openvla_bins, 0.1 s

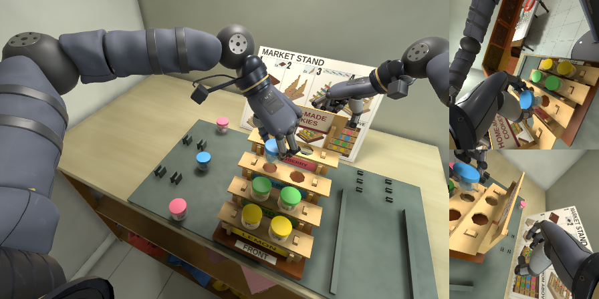R 285 -74 590, 0 69 72, -80 -43 42, 26, tips 16 19 107, 16 75 108, 6 43 74, -10 40 66, -21 39 60. L 113 -7 491, 25 54 81, -57 -59 57, 38, tips 15 -18 124, 24 -72 126, 6 -71 125, -10 -43 56, -22 -41 51. Base. Head 22 46. Camera 1373, 0 -69 -72

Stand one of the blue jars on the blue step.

128 128 128 128 128 128 68 128 128 128 128 128 128 128 128 128 128 128 128 128 128 128 129 131 131 128 128 128 63 128 128 128 128 128 128 128 128 128 128 128 128 128 128 128 128 128 128 128 128
